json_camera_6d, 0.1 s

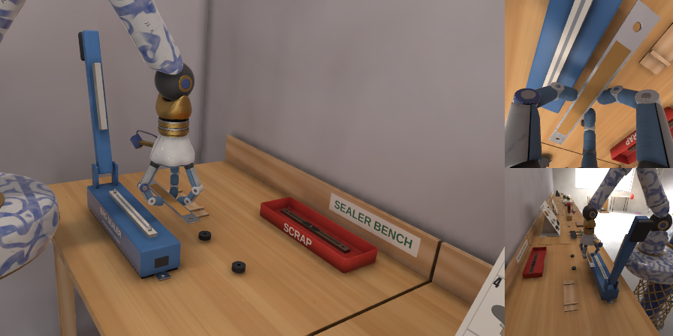R -167 71 926, -8 94 33, 82 -13 56, 29, tips 0 -26 133, 17 12 131, -17 11 132. Base. Camera 490, 9 -94 -33
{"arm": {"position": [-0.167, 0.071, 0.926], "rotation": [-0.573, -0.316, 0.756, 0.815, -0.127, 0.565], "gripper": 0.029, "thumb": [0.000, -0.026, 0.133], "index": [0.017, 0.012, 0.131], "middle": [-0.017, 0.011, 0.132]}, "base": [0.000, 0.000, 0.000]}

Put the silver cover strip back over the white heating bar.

{"arm": {"position": [-0.211, 0.065, 0.932], "rotation": [-0.573, -0.319, 0.755, 0.815, -0.122, 0.567], "gripper": 0.015, "thumb": [0.000, -0.022, 0.131], "index": [0.016, 0.008, 0.130], "middle": [-0.015, 0.008, 0.130]}, "base": [0.000, 0.000, 0.000]}
